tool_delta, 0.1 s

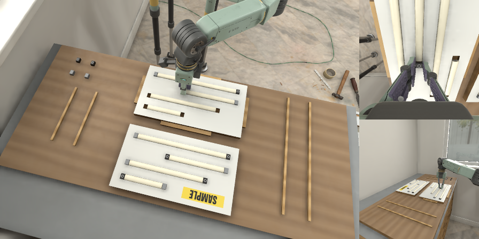R 37 675 393, 0 100 0, -22 0 -97, 16. Base. Camera 737, 3 93 37, 100 -3 0

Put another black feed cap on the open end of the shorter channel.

R500500505500500500484 B500500500
